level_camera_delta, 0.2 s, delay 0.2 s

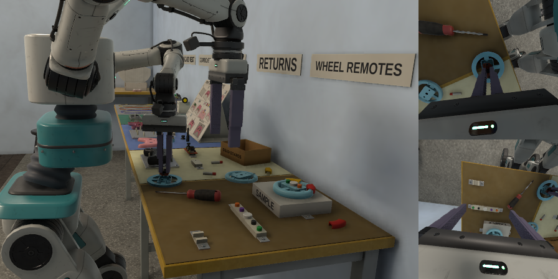R 39 165 802, 0 100 0, -27 0 96, 128. L -126 333 1077, 0 100 0, -100 0 0, 10. Base. Camera 379, 1 22 98, 100 -4 0

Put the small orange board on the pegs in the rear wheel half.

L501513499500500500498 B500500500
